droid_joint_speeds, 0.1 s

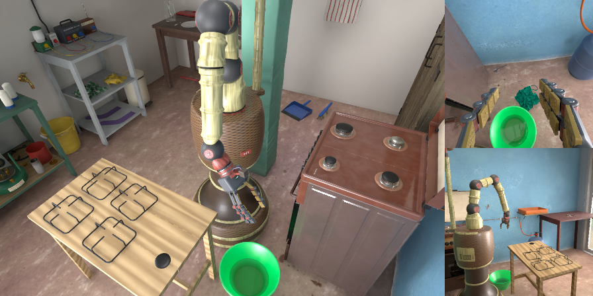R joints 34 11 53 97 97 36 28, 552 -162 822, 59 30 -75, 44 -90 -1, 73. Torso joints 203. Base. Camera 1055 -500 1658, -69 30 -66, 44 90 -4

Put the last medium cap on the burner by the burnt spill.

[0.27, 0.24, -0.20, -0.11, -0.23, -0.30, 0.32, 0.44, 0.000, 0.000, 0.000, 0.00]
